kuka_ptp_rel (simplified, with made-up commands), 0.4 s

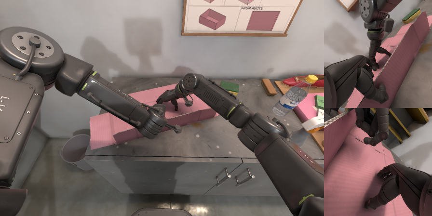R joints 57 15 -62 58 83 -60 -54, 583 -13 814, 2 1 -100, 16 99 1, 71, tips 13 -3 105, 17 81 105, 3 81 105, -10 81 102, -24 81 89. L joints 100 14 -131 116 32 -68 123, 475 14 869, 16 -1 -99, -98 8 -16, 26, tips 15 -12 91, 13 -66 91, 5 -36 63, -8 -33 56, -18 -33 50. Torso joints 718. Base. Head 2 51. Camera 122 2 1383, 63 2 -78, 3 -100 0

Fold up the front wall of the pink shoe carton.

R: PTP_REL {A1 0.14, A2 0.22, A3 -0.13, A4 0.49, A5 0.03, A6 -0.08, A7 0.39}
R: GRIP(72.2)
R: SET_thumb({thumb_x 0.0, thumb_y 0.9, thumb_z 0.1})
R: SET_middle({middle_x 1.0, middle_y -0.3, middle_z 0.1})
L: PTP_REL {A1 -4.43, A2 3.75, A3 3.70, A4 -5.43, A5 -1.24, A6 2.68, A7 -7.26}
L: GRIP(23.0)
L: SET_thumb({thumb_x -0.8, thumb_y -1.2, thumb_z -0.3})
SET_torso({t1 -1.8})
